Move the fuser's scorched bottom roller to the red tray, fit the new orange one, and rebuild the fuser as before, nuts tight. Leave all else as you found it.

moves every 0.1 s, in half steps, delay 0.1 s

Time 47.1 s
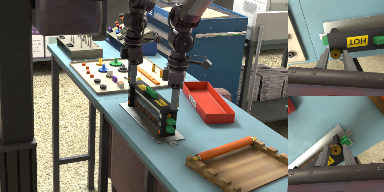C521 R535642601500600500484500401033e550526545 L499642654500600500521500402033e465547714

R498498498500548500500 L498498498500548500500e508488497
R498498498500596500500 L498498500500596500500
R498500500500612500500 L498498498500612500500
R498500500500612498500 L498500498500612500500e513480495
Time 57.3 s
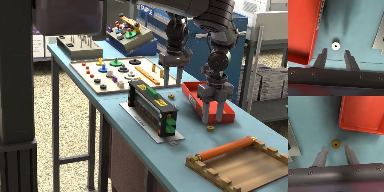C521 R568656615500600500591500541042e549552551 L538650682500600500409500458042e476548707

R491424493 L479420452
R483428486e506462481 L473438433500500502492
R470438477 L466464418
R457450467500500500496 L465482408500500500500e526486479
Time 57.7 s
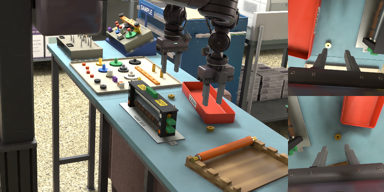C521 R565640612500600500591500541042e550544545 L533636668500600500409500458042e476541708

R446470460 L461494406e533490471
R440486456 L462496404e533494469
R436498453e496486461 L461500406e536490462
R436500453e495478467 L463500410e539494456
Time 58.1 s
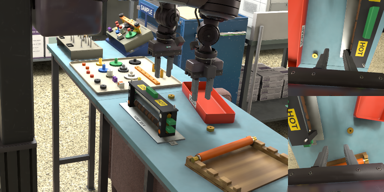C521 R552636602500600500591500541038e549541534 L525636647500600500409500458034e483539701

R436500455 L464500416e537504456
R436502457 L465504426
R446500460 L476512443
R455500467 L482524460
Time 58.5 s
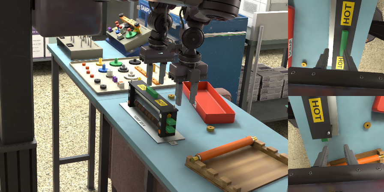C521 R540636593500600500591499541038e547540525 L519637631500600500409500458034e490541693

R464502478 L488530479
R475500487 L493530491
R486500495 L496518500
hold
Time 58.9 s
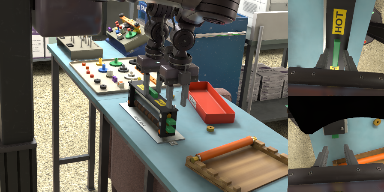C521 R535637589500600500591500541038e546541522 L517643627500600500409500458034e491545690

hold
L498498500500500500472
hold
hold
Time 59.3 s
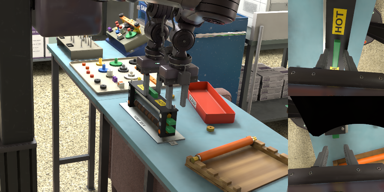C521 R535637589500600500591500541038e546541522 L517643627500600500409500458034e491545690

hold
hold
hold
hold
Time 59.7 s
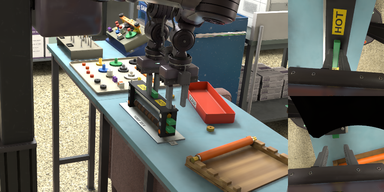C521 R535637589500600500591500541038e546541522 L517643627500600500409500458013e491545690

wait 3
L496500504
R496498502
hold
hold
R498498502
L498496502
L498484502
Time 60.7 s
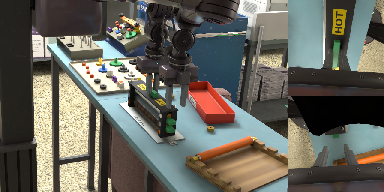C521 R535637589500600500591500541038e546541522 L517643628500600500409500458013e491545690

L500468502
L513452507e504448500
L532448517e506438499
L558466526e504462496
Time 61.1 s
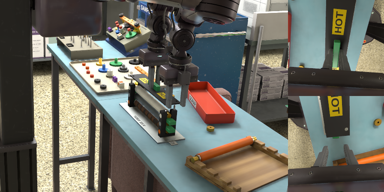C521 R535637589500600500591500541038e546541522 L521634630500600500409500458013e492536690

L575494534
L575526534
L563552529
L542574518
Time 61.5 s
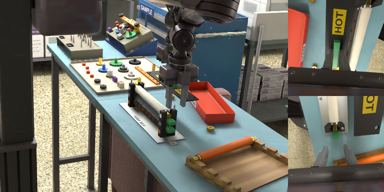C521 R535637589500600500591500541038e546541522 L535637636499600500409499458013e493536688

L519588510
L504590504
L498582502
L496564500
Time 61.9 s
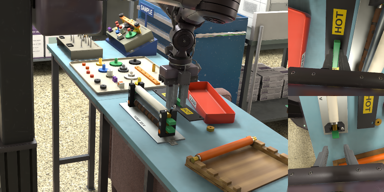C521 R535637589500600500591500541038e546541522 L540658638499600500409500458013e495549682

L496544500
L496530502
L498522502500500500521
hold
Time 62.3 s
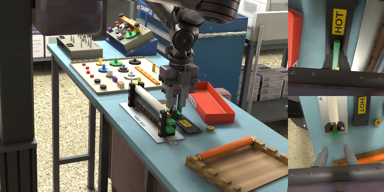C521 R535637589500600500591500541038e546541522 L540666638499600500409499458013e495555679

L496502500
hold
L496498502
hold
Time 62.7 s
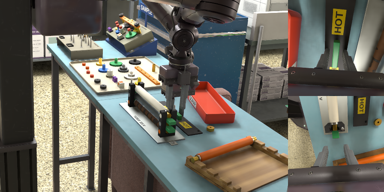C521 R535637589500600500591500541038e546541522 L540667638499600500409499458034e495555679

hold
hold
L498480502
L498460502
L498434500
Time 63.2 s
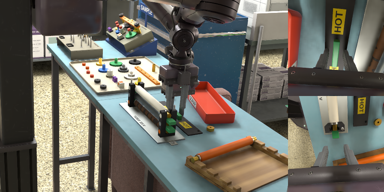C521 R535637589500600500591500541038e546541522 L540664638499600500409500458034e495552680

L494414501
L487404507e495442530
R496498504 L476406516
R491494513 L455424531
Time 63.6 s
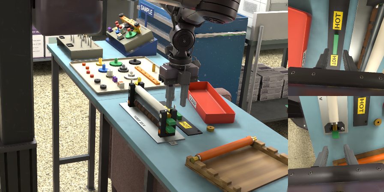C521 R535637589500600500591500541038e546541522 L539645639500600500409500458034e493541688

R485490527 L433450547500500500504
R477492548e519492554 L418478558
R469496563e522482579 L413494561e443488568
R466498575e519488590 L413502563
